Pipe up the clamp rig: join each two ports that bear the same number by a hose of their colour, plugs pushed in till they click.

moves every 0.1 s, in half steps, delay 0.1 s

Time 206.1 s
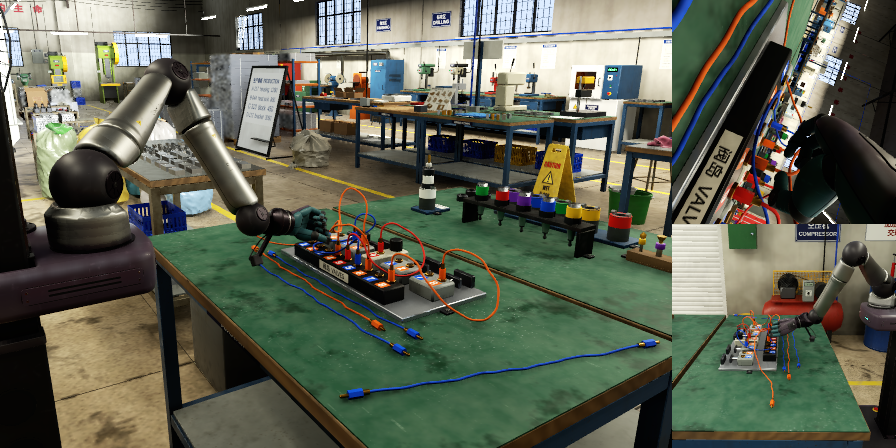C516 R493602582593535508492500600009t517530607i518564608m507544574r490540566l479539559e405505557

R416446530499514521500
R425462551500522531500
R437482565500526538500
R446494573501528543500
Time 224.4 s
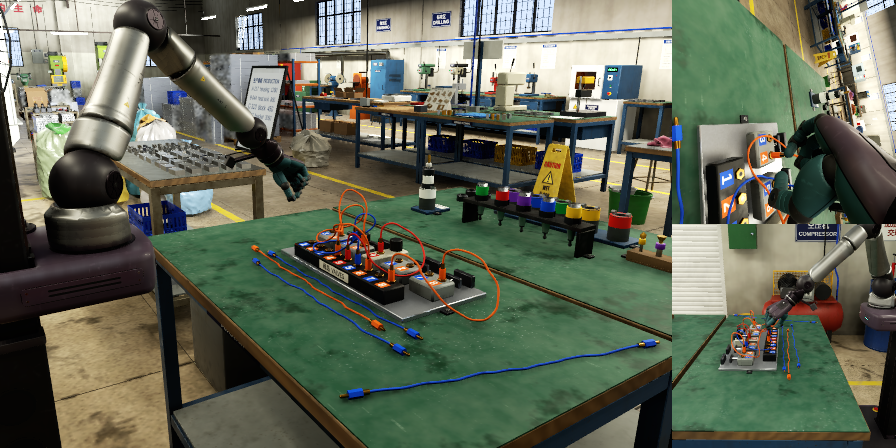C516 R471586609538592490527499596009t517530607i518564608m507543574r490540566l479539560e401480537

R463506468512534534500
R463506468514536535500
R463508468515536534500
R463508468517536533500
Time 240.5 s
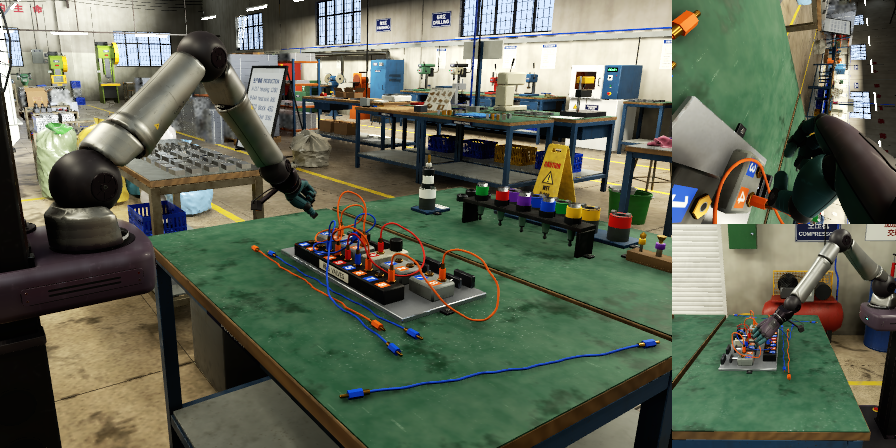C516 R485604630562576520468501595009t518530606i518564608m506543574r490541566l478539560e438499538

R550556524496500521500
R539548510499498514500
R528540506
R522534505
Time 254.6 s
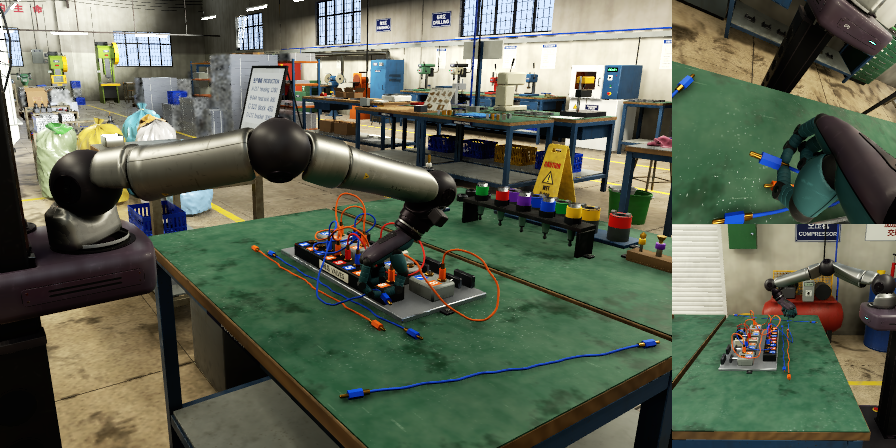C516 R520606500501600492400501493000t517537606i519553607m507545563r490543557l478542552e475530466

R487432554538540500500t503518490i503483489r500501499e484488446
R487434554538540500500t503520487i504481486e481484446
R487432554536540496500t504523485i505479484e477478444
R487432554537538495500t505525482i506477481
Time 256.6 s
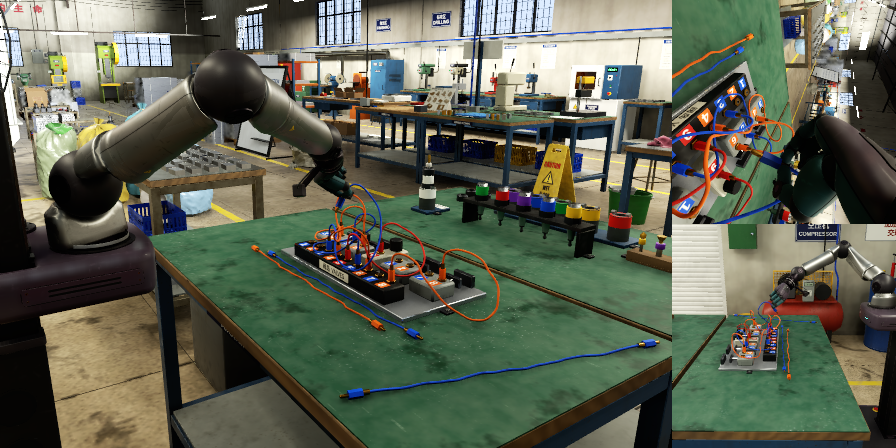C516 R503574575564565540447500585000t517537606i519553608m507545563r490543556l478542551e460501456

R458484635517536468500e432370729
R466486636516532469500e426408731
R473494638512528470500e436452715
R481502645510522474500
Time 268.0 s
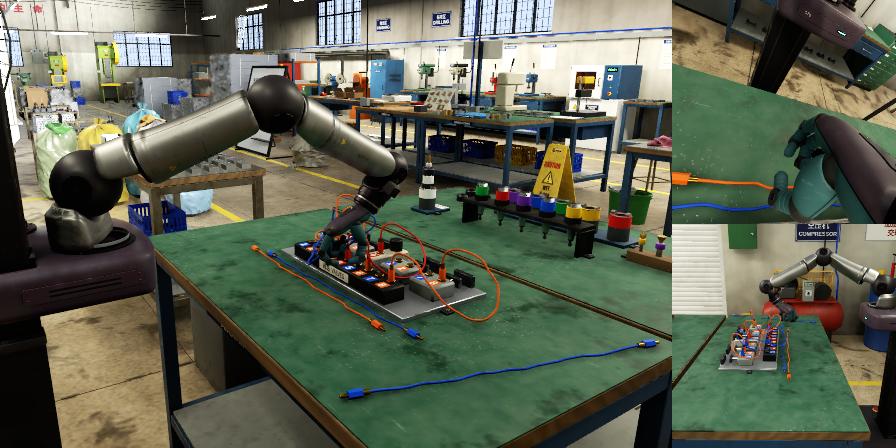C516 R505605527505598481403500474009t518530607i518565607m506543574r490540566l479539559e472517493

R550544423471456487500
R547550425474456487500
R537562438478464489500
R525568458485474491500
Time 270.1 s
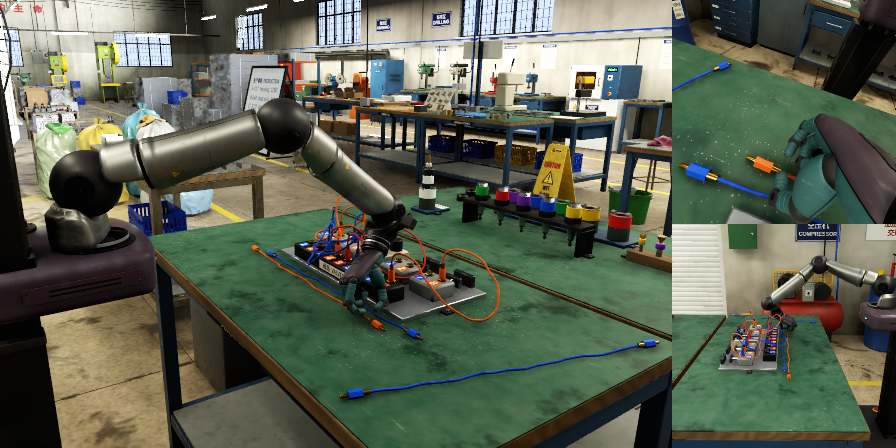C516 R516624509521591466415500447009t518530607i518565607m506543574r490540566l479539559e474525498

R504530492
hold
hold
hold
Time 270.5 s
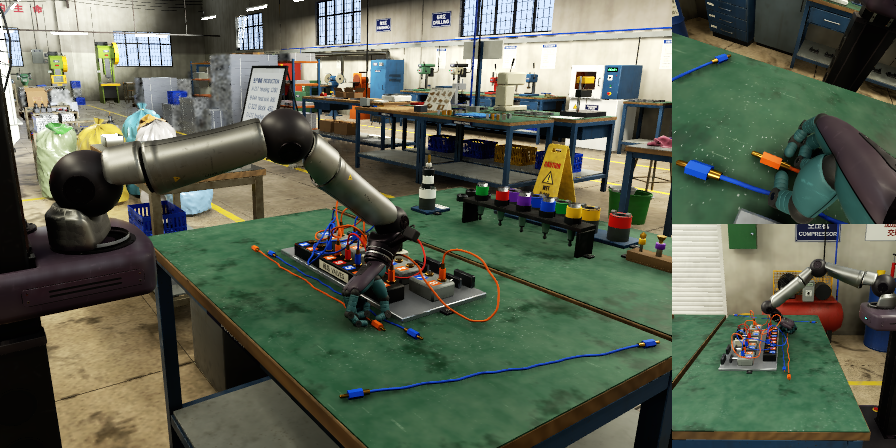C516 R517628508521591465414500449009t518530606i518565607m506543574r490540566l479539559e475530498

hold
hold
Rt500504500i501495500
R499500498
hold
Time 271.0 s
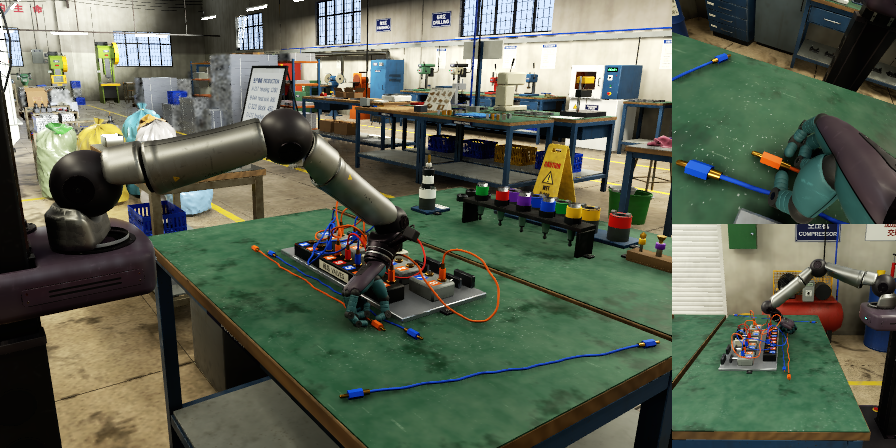C516 R517628508521591465414500449007t518531606i518563608m506543574r490540566l479539559e475530498

Ri500495500
Rt499502500i500495500
Rt499497500i500495500
Ri501495500
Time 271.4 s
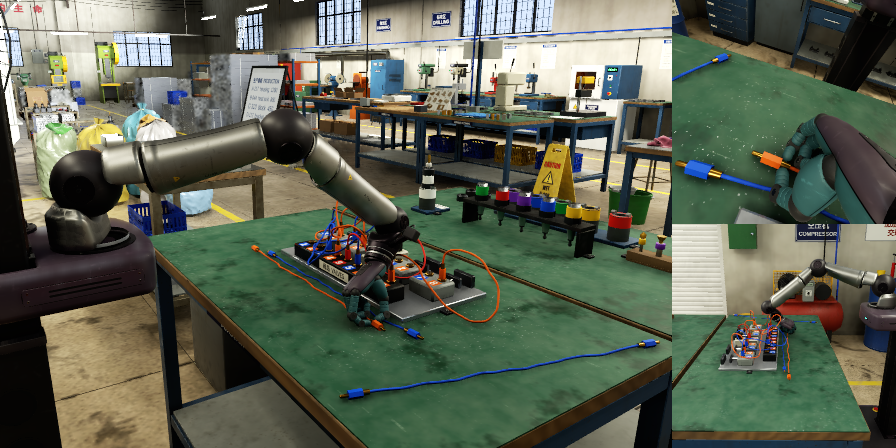C516 R517628508521591465414500449001t518534606i518557608m506543574r490540566l479539559e475530498

Rt500500499i500499499
Rt500504499i500498498m500500498r500500498l500500498
Rt500505499i500498498m500500497r500500497l501500497
R499494498t500503499i500499499m500500497
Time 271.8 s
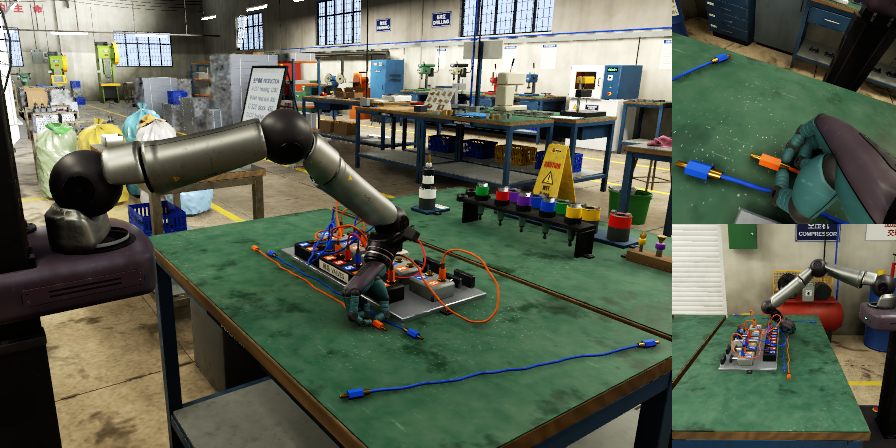C516 R517628508521591465414500449001t518534606i519555607m506544573r490540565l479539558e475530498

R496488498t500503499i500498499m500500497r500500497l501501497
R497480497m500500497r500500497e501492494
R499476498m500500497e499490493
R499474498t500503499m500500497r499501498l500501499e501490494
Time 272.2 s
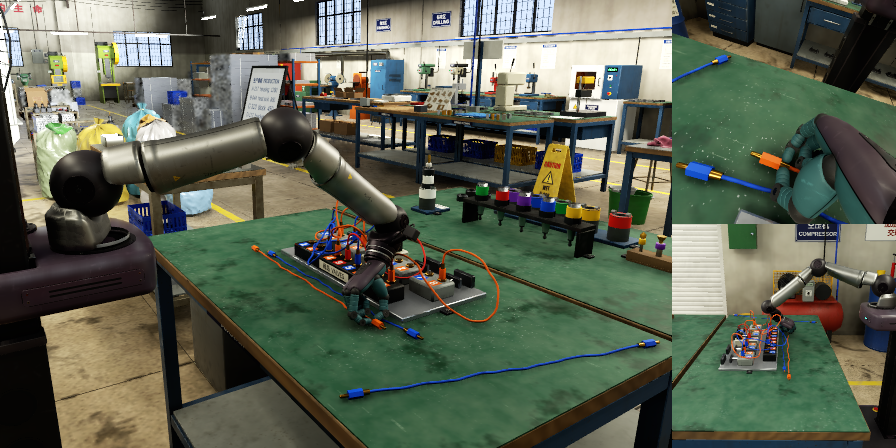C516 R517627508521591465414500449000t518534606i519556607m506544569r491540561l479540555e475528497

R497474500
R497478500
hold
hold
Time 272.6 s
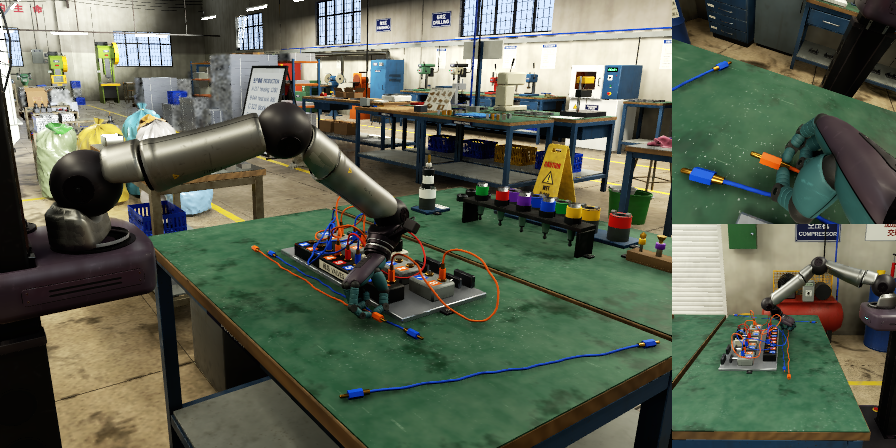C516 R517623508521591465414500449000t517535606i519556607m506544567r490541560l479541554e475526496

hold
hold
hold
hold
R501488502505508503500
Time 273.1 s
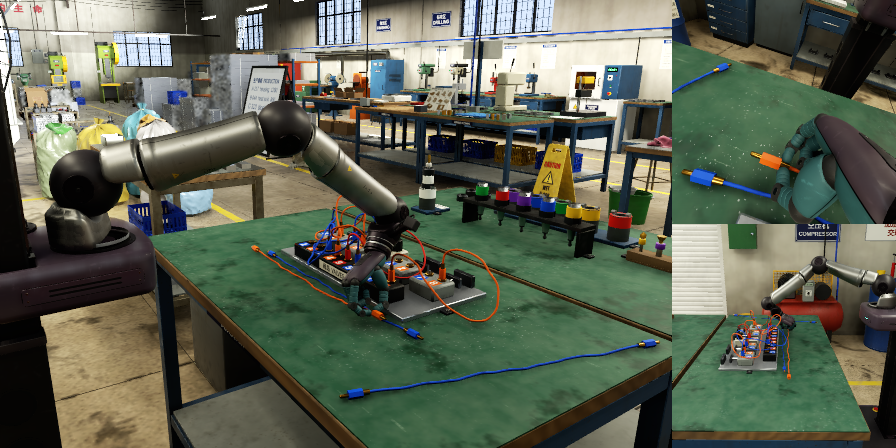C516 R517623508521591465414500449000t517535606i519556607m506544567r490541560l479541554e475526496

R502478506511516507500t501508496i501493496
R505466509519524510500t502515492i503487492r500501499
R505458512524530511500t502516491i503485491m500501499l500500499
R506454513529534510500t502516491m500501498r500501498
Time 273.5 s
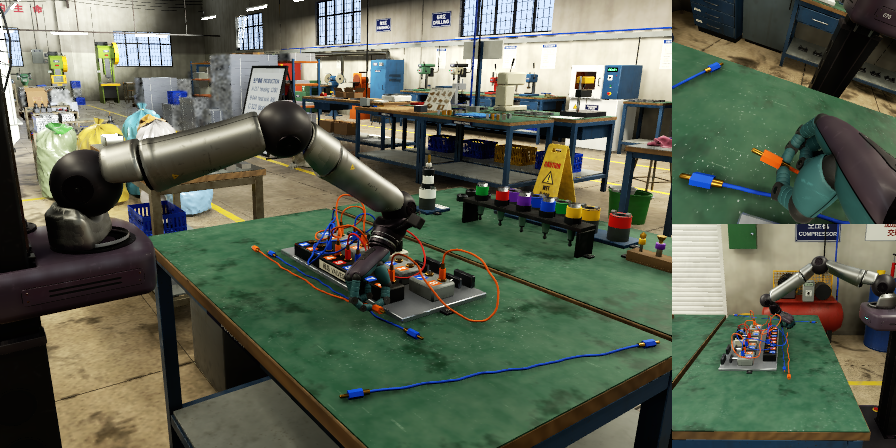C516 R517619509513595471409500458000t518536606i519554606m506544567r490542559l479541554e475526493

R507450515532538510500t502517490i503486492l500500499
R507448515532538510500i503485490l500500499
R507448515533538509500t503517490i503484490
R507448515535538508500t503518489m500500499
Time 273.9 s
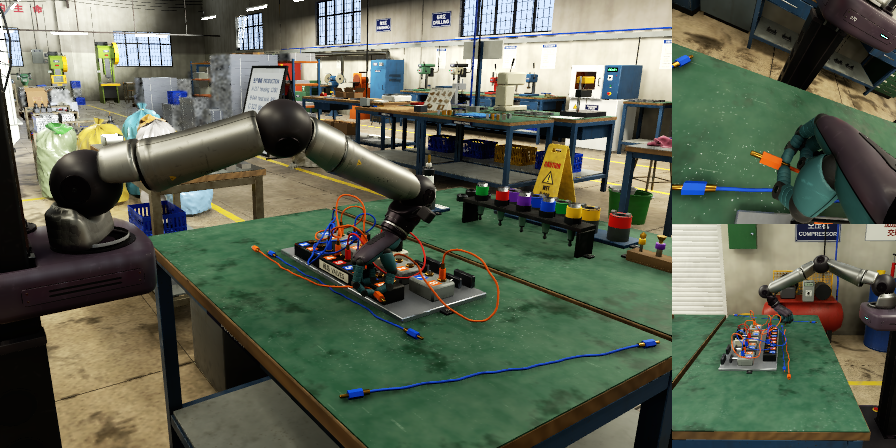C516 R518612512504599485403500477000t517537606i519554607m506545565r490542558l478541553e475525487

R507448515535538505500i504483489r500501499
R504448515535538505500t503519488i504482488
R504448515535538502500t503520487i504482487l500501499
R506448513534538501500
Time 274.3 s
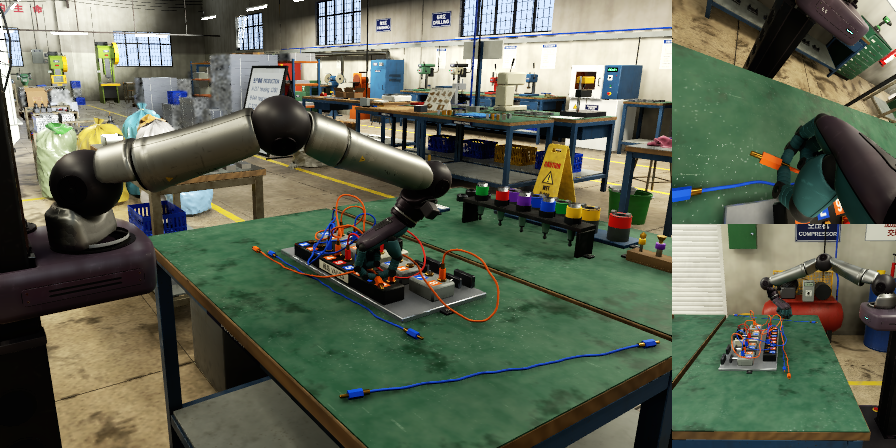C516 R519605515500600501400500495000t517537606i519553607m506545564r490543557l478541552e475523481

R506448513534540498500t504521486i505481486m500500499r500500499
R506448513534540498500
R504446515535540495500t504522485i505480485
R504446515535538492500t504523485
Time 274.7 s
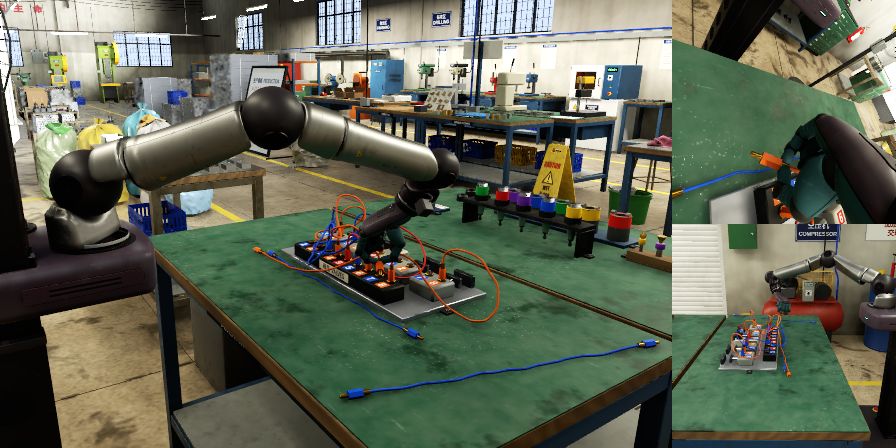C516 R520597518503598518401500516000t517537606i519553607m506545563r490543556l478542552e473519471

R504446515534538491500t504523484i505479484
R504448515532538489500t505524483
R505450516534538488500i505478483e465474425
R506454521533538486500e462476428
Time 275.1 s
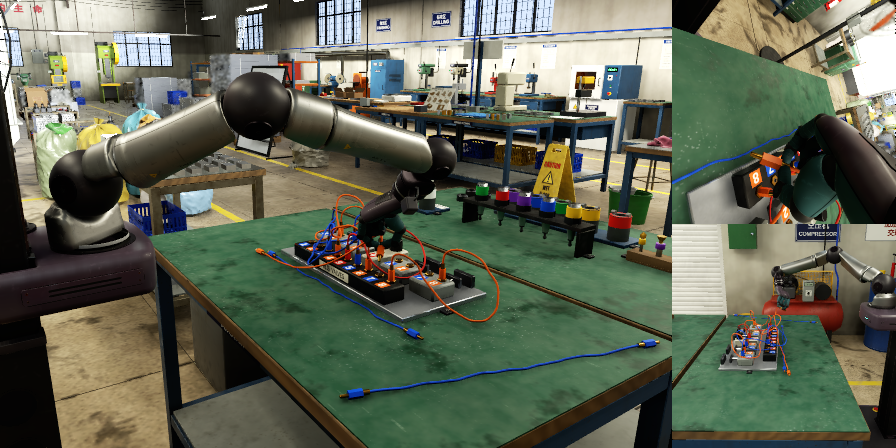C516 R522588522515592535408501538000t516537606i519553608m506545563r490543556l478542551e467513457

R509456526531538485500t505525482i505477482
R511464535532538482500
R515472544530538480500
R519480554529538479500
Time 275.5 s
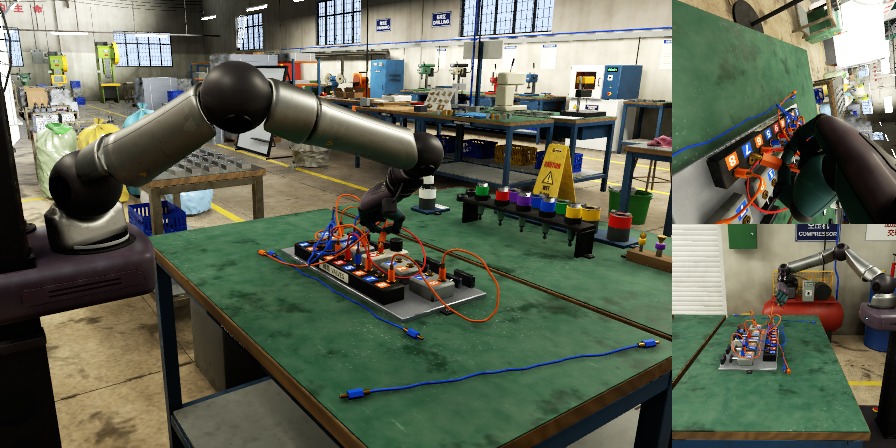C516 R525582527531583545417501556000t516537606i519553608m506545563r490543556l478542551e461510448

R522488562526538478500
R523492566526538478500
R524494571527538476500
R524496571525540474500
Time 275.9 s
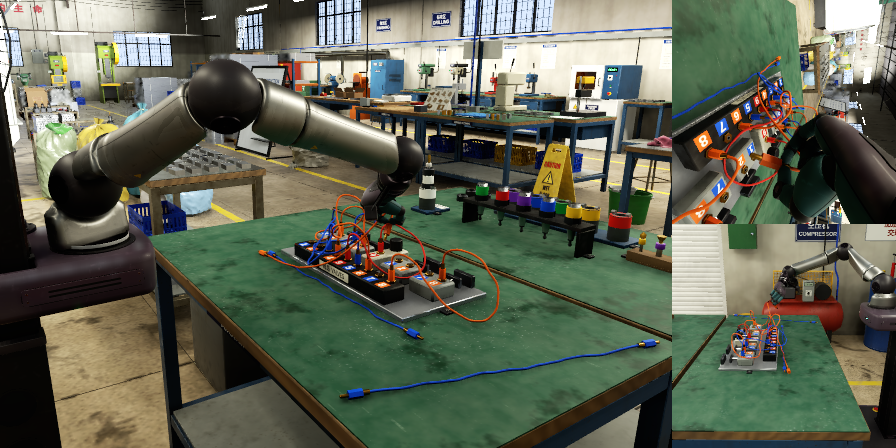C516 R529580537550572548430501572000t516537606i519553608m506545563r490543556l478542551e460510444

R525496572523540471500
R524496573520538471500
R525496575519538469500
R525498575519538469500
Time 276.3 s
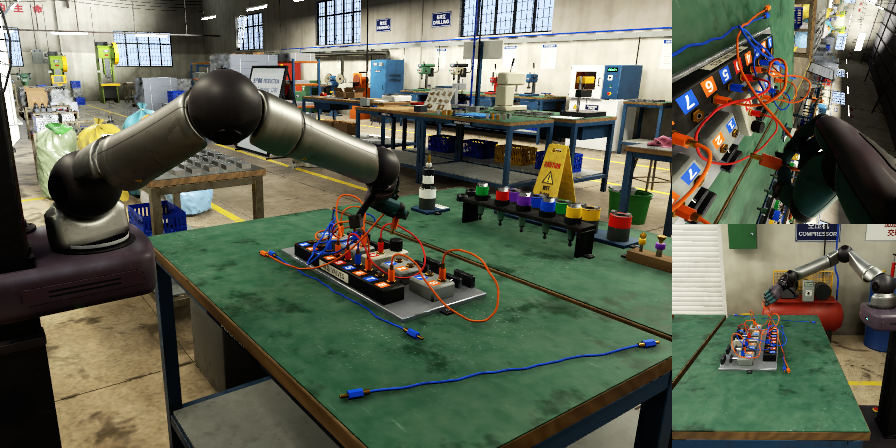C516 R535579548569558543447501585000t516537606i519553608m506545563r490543556l478542551e461514442

R525500575516538469500
R527512574515538467500
R528528572513536469500e547588539
R531562560510530474500
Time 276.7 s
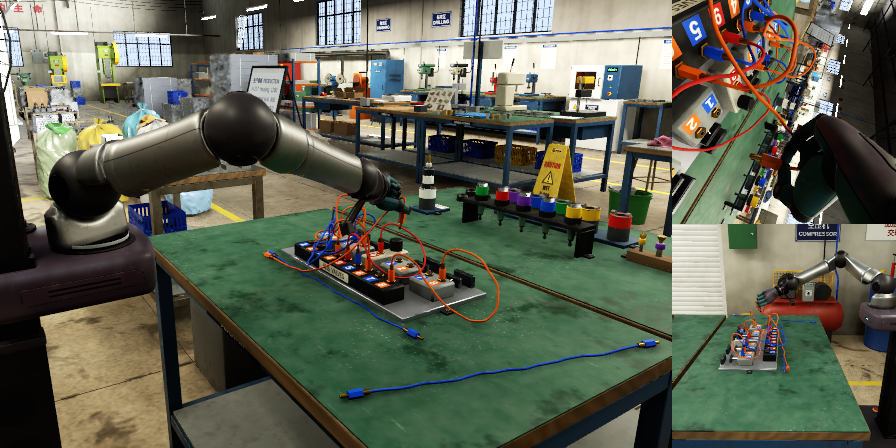C516 R540580559585542531465501594000t516537606i519553608m506545563r490543556l478542551e467524445

R530590546508520481500
R526596528504512489500
R519584513
R511560507
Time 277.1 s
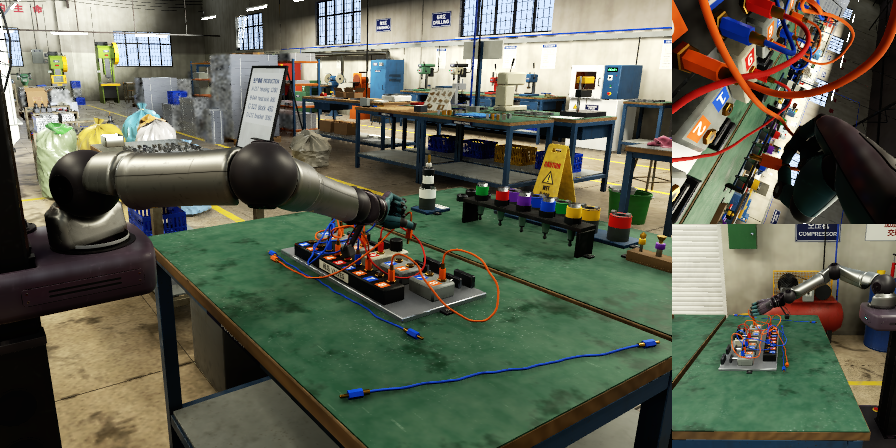C516 R545593565591535524474500597000t516537606i519553608m506545563r490543556l478542551e472542450

R507542502
R504530502
R504524502e504520507
R501516502
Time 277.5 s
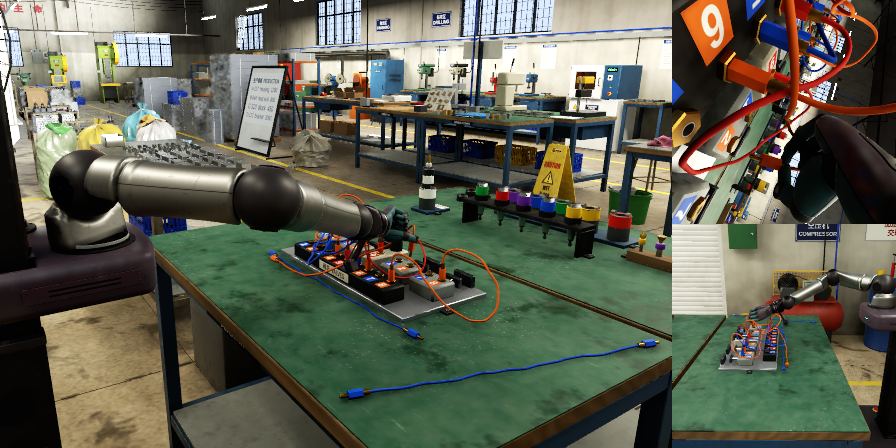C516 R546599565591534524474500597000t516537606i519553608m506545563r490543556l478542551e472548451

hold
hold
hold
hold
R498506504
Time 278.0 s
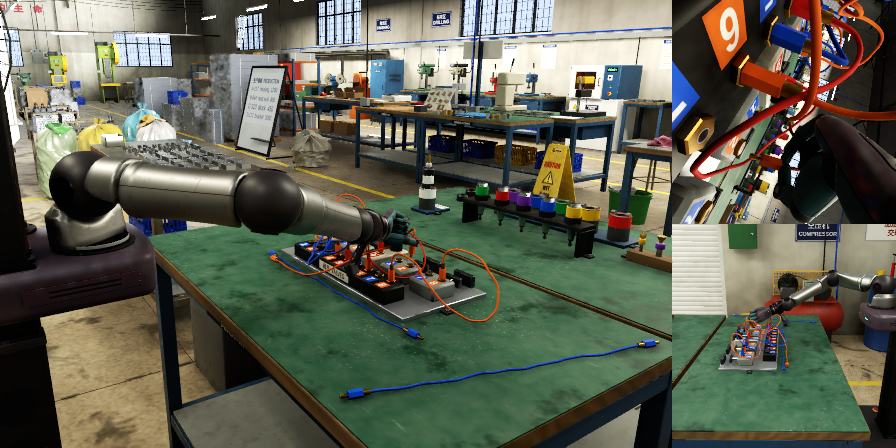C516 R547601565591534524474501597000t516537606i519553608m506545563r490543556l478542551e473548451

R498512507
R496518508
R497516505
R497514503
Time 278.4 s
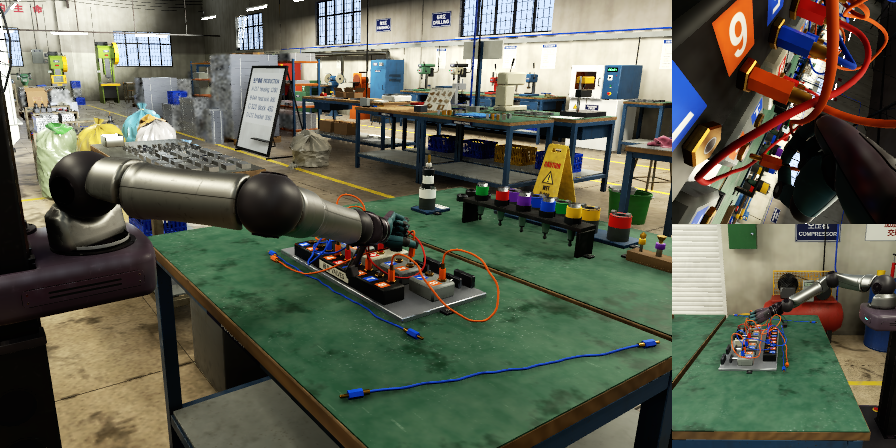C516 R547603566591535524474501597000t516537606i519553608m506545563r490543556l478542551e473551452

R497510500
R497508497498500507500
R496504493496500514500
R495504491495500519500
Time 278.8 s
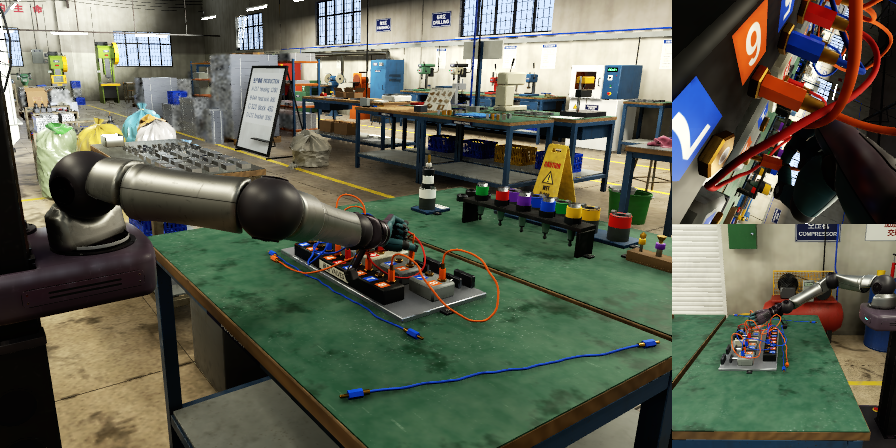C516 R546604566590537524474501597000t516537606i519553608m506545563r490543556l478542551e473550453

R495504488495500522500
R494506487493500523500
R494506487493500523500
R491506486492500525500t506526481i506476480l501500499
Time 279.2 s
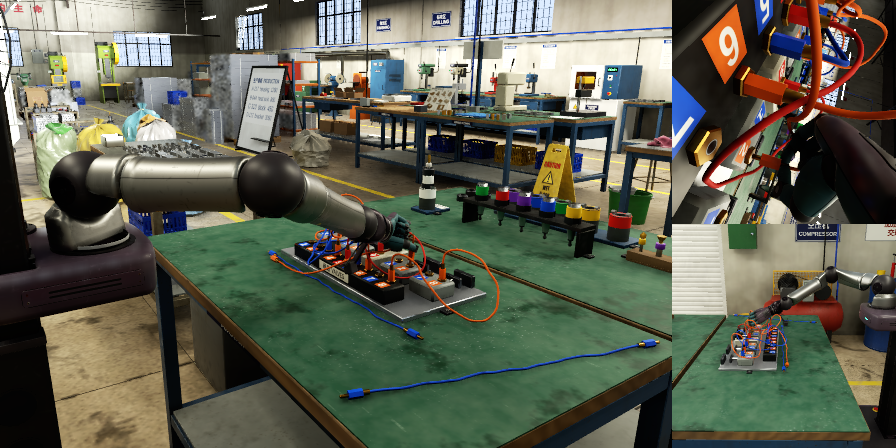C516 R546605565585547523474500597000t516537607i519553608m506545563r490543556l478542551e474540455

R491506486493500523500
R493506488495500519500
hold
hold
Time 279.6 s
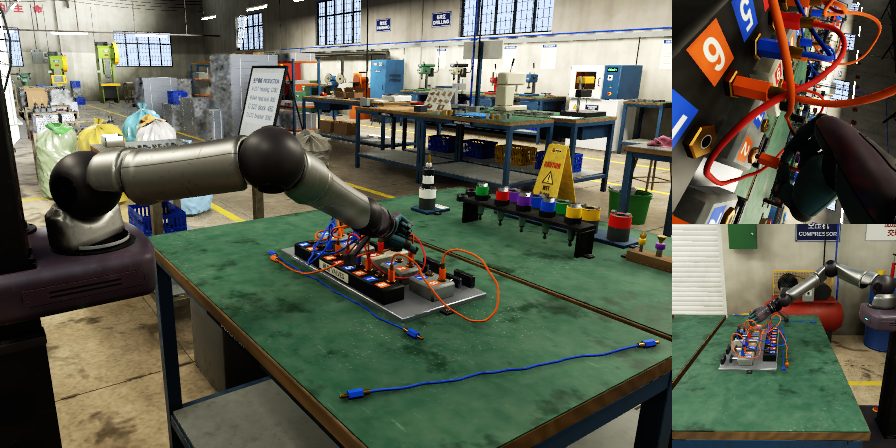C516 R546605563580556521474500597000t517538607i519554610m506545563r490543556l478542551e474533458

R493504495
hold
hold
R493510495t505527479i507474477
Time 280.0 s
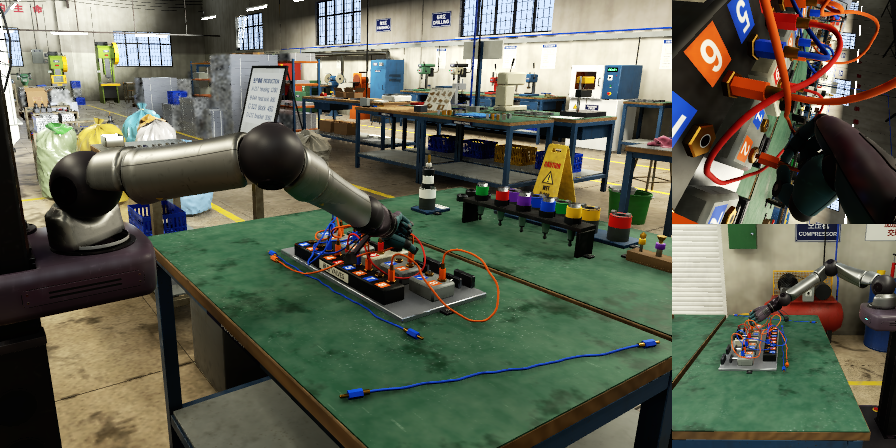C516 R546605563580557521474500597000t517538607i519554610m506545563r490543556l478542551e474532458

R491514495i507473476
R491520492t505528478
R491524492
R492528494
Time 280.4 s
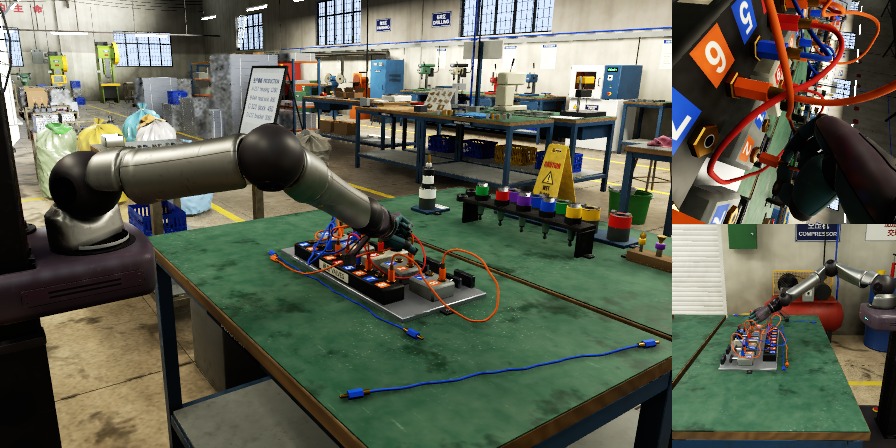C516 R545606563580556521475500597000t518539607i518555610m506545563r490543556l478542551e474533458

R492530494
R491532495
R491526495
R493528495
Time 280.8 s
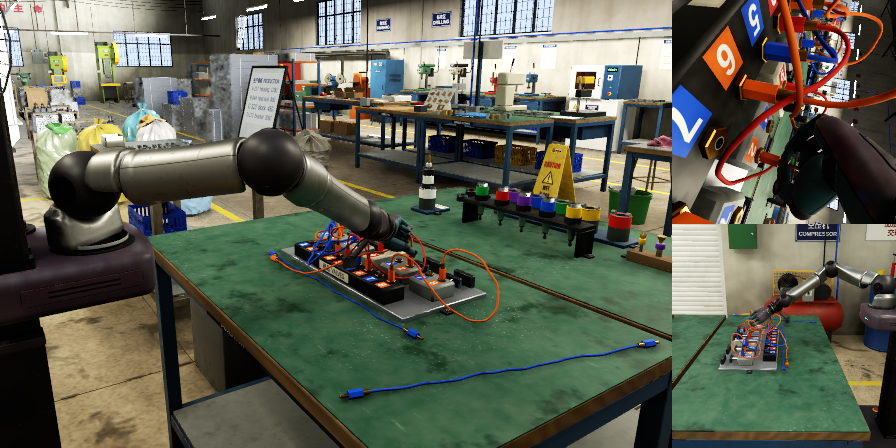C516 R545607562580556521475499597000t518540606i518556610m506545563r490543556l478542551e474535457

R495528494
R496530495
R496530498
hold
hold
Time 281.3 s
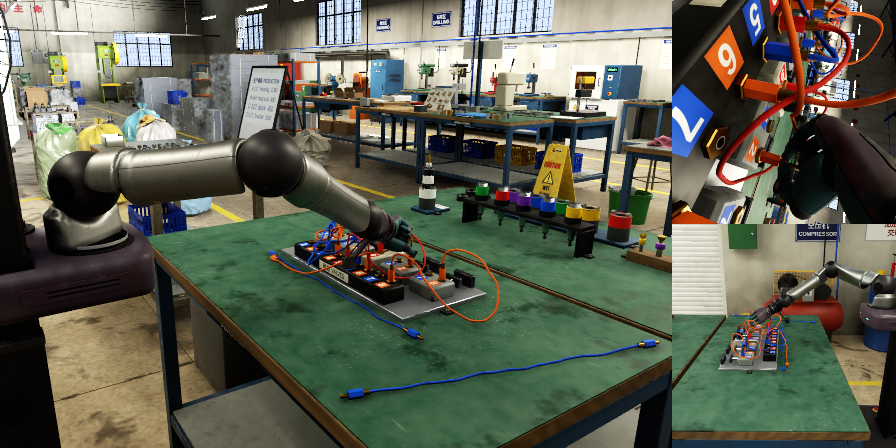C516 R545607562580556521475499597000t518540606i518557609m506545563r490543556l478542551e474535457

R496528498
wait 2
R494522499t504522482i507473479l500500501
R493516501t502511492i504485489m500499504r500500503l501499503
R493508504t500496499i500501497m500498508r500498508l501498507
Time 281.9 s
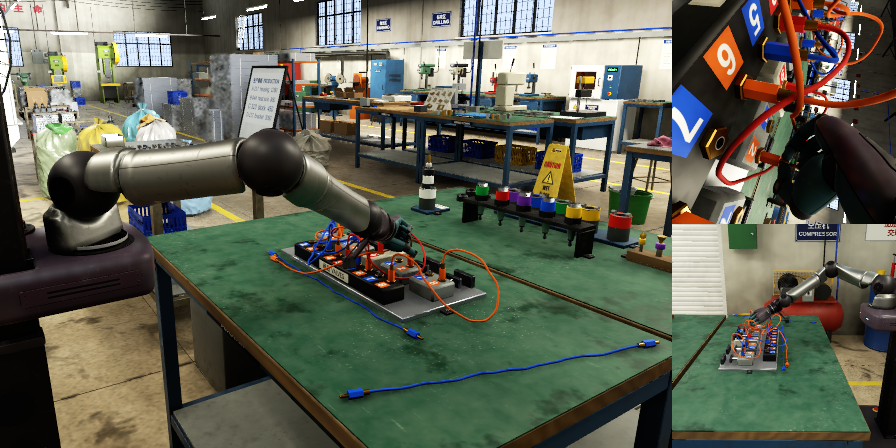C516 R545607563580556521475500597000t518540606i518557609m506544564r490543557l478541552e474534458

R492502506t500490502i499507499m500499507r500499506l500498504
Rt500489502i499508499r500499503
Rt501489503i499509501m500500502r500500502l500500502
Rt501493501m500500502
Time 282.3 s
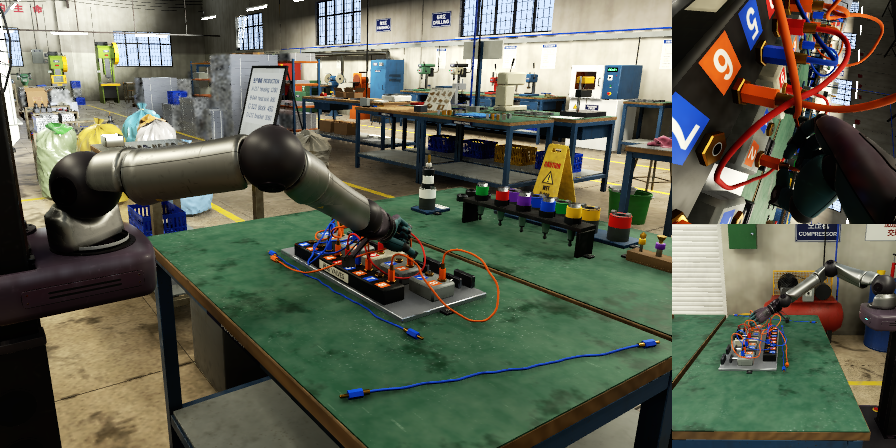C516 R545608563579558521474500597009t517529607i518564607m506543571r490541563l478539556e474533459

Rt500500499m500500503r500500502
Rm500501503r500500502l500500502
Rm500501503r500499501
Rt500501500r500499501
Rt500501500i500500501
Ri500499501
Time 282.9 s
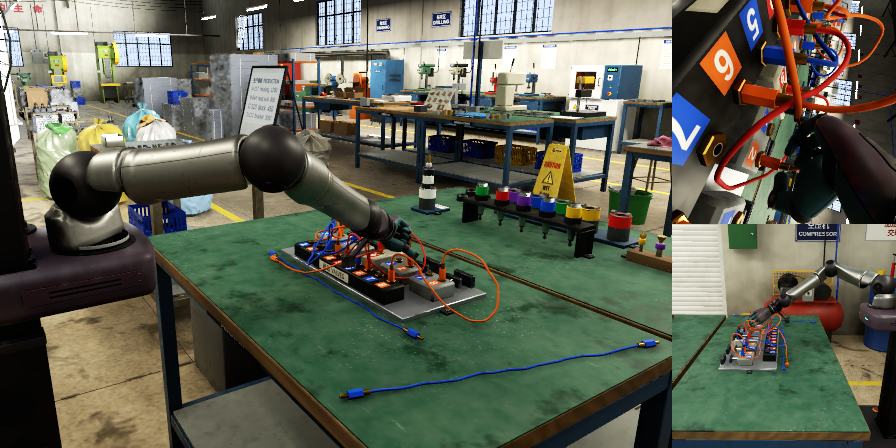C516 R545607563579557521474500597010t518530606i517566608m506543575r490540566l478540560e474533458

R497498503
Ri500498500
hold
Ri500498500m500501500
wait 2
Ri500500499
R490492498i500500499
R474482493
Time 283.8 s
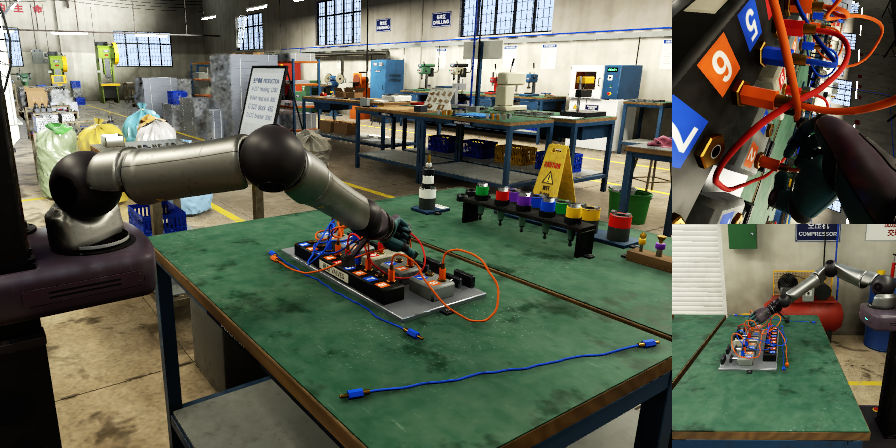C516 R544607564579557521474500597009t517530606i518564608m506544575r490540566l478540560e474533459

R463466489499500498500
R456454487m499500500
R453434487m500499499
R449412488
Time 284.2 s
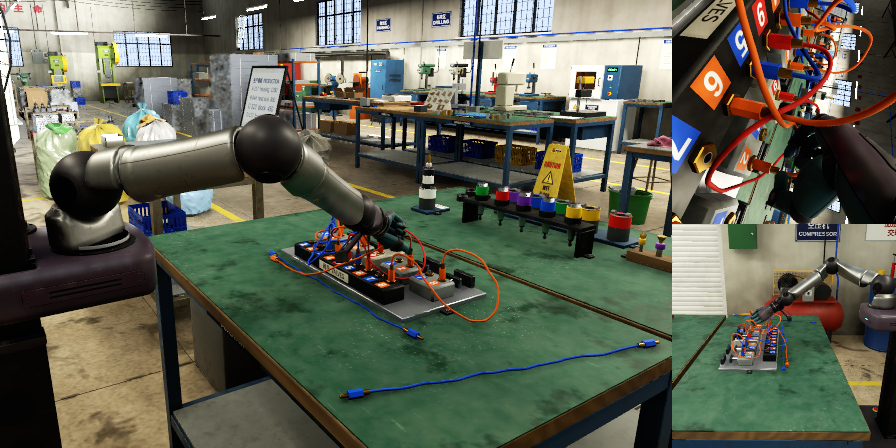C516 R540603563579557521474500597009t517530606i518564607m506544575r490540566l478540560e472528457

R435400494498498501500
R414400503498496504500
R393420518498494507500
R376450534498490507500e463418518
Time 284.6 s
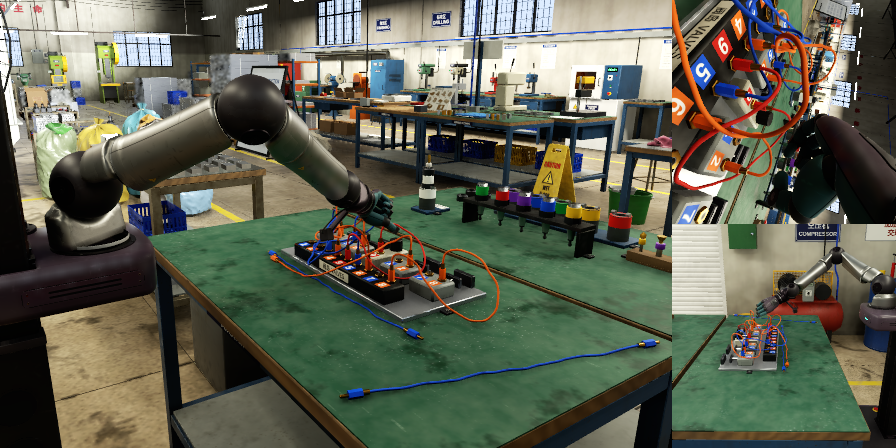C516 R529588562579558522473501596009t517530606i518564607m506543574r490540566l478540560e464508456

R366478545496488508500e475440526
R363498553498486510500e485458533
R361506554496486511500e489464543
R361510554496486511500e492468550
